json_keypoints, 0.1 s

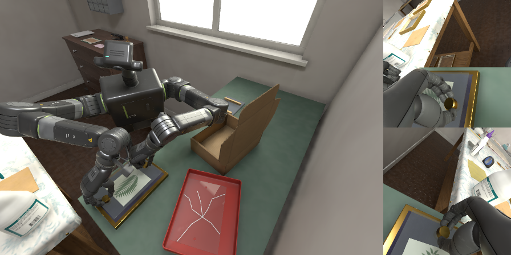R 570 -200 33, 0 0 -100, 33 -94 0, 17, tips 14 31 124, 23 62 125, 6 62 125, -10 41 57, -22 41 52. L 484 -46 32, 0 1 -100, 35 94 1, 16, tips 15 -31 124, 24 -63 125, 6 -63 125, -10 -42 57, -22 -42 51. Base. Camera 934 -32 605, -67 28 -68, 40 92 -1
{"right": {"points": [569.3, -199.6, 152.7, 563.7, -182.3, 32.7, 575.8, -216.8, 32.7], "thumb": [14.4, 30.6, 124.3], "index": [23.4, 62.1, 125.2], "middle": [6.1, 62.3, 125.1], "ring": [-10.1, 41.4, 56.7], "little": [-21.6, 41.3, 51.7]}, "left": {"points": [484.2, -46.6, 151.6, 490.3, -28.5, 31.7, 477.5, -62.6, 31.4], "thumb": [15.2, -31.4, 124.4], "index": [24.2, -63.0, 125.0], "middle": [5.7, -62.6, 124.9], "ring": [-9.8, -41.7, 56.6], "little": [-22.1, -42.0, 51.4]}, "base": [0.0, 0.0, 0.000]}

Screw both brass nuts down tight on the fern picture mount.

{"right": {"points": [569.6, -199.8, 152.2, 568.9, -188.9, 32.2, 570.8, -210.8, 32.2], "thumb": [16.7, 47.0, 119.2], "index": [22.1, 54.7, 123.3], "middle": [5.8, 53.9, 121.6], "ring": [-10.4, 41.7, 56.5], "little": [-21.5, 42.2, 50.8]}, "left": {"points": [484.8, -46.3, 151.2, 490.1, -37.2, 31.2, 477.7, -54.8, 31.3], "thumb": [15.6, -48.5, 118.5], "index": [22.7, -54.8, 122.4], "middle": [5.6, -55.2, 121.9], "ring": [-9.9, -42.0, 56.4], "little": [-21.8, -42.2, 51.2]}}
